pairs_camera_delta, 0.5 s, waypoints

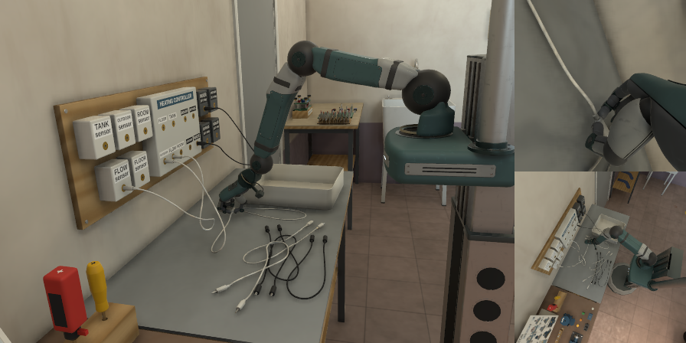R -87 148 1452, 6 79 61, -100 4 5, 1, tips 18 34 106, 18 57 108, 6 43 66. Base. Camera 566, -5 -96 -28

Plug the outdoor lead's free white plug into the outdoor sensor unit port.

position x=+44 y=-108 z=-48 rotation rx=+2.8 ry=-3.3 rz=-5.0 grip=-1 thumb thumb_x=+0 thumb_y=+4 thumb_z=-2 index index_x=+1 index_y=-5 index_z=-2 middle middle_x=+0 middle_y=+1 middle_z=-1 | base forward=+0 left=+0 turn_left=+0.0
